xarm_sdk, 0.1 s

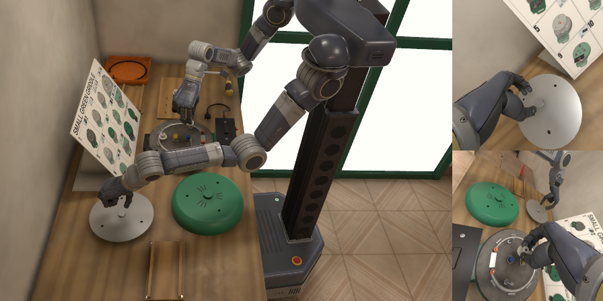R 415 -14 170, 0 -1 -100, 51 86 -1, 9, tips 15 33 124, 23 57 125, 6 57 125, -10 43 56, -22 42 51. L 661 273 88, 0 1 -100, -94 34 0, 34, tips 14 -23 125, 24 -71 126, 6 -72 125, -10 -40 66, -22 -39 59. Base. Camera 544 1090 1092, -17 -70 -69, -98 17 8
right.set_servo_cartesian([414.7, -13.9, 170.5, -179.6, 0.2, 149.0])
right.set_gripper_position(77)
right.move_thumb(15.1, 33.1, 124.0)
right.move_index(23.4, 56.8, 124.9)
right.move_middle(6.3, 56.8, 124.8)
right.move_ring(-10.2, 43.4, 55.8)
right.move_little(-21.8, 41.5, 51.1)
left.set_servo_cartesian([660.8, 272.7, 88.4, -179.9, 0.4, -109.9])
left.set_gripper_position(297)
left.move_thumb(14.4, -22.9, 124.6)
left.move_index(23.6, -71.3, 125.5)
left.move_middle(6.2, -71.6, 125.1)
left.move_ring(-10.3, -39.8, 65.8)
left.move_little(-21.7, -39.4, 59.2)
base.move(0.0, 0.0, 0.0)

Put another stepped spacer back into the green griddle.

right.set_servo_cartesian([414.1, 19.9, 166.9, -180.0, 0.0, 154.0])
right.set_gripper_position(0)
right.move_thumb(16.3, 45.9, 119.9)
right.move_index(22.1, 50.8, 122.7)
right.move_middle(5.9, 49.7, 121.3)
right.move_ring(-10.3, 43.7, 55.6)
right.move_little(-21.4, 41.5, 51.1)
left.set_servo_cartesian([660.7, 272.9, 88.3, -179.9, 0.4, -109.9])
left.move_thumb(14.6, -22.7, 124.7)
left.move_index(23.6, -71.4, 125.5)
left.move_ring(-10.5, -40.1, 65.4)
left.move_little(-21.4, -39.4, 59.2)
